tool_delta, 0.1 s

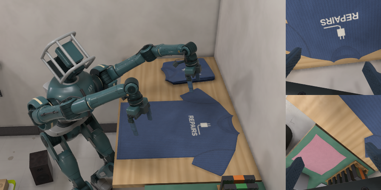R -33 972 1070, 20 97 -13, 54 0 84, 110. L 245 969 1383, 18 98 -8, 41 0 91, 110. Base. Camera 2079, -2 60 80, 100 3 0

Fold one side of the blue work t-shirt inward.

R500500500500500500500 L500501500 B501502495
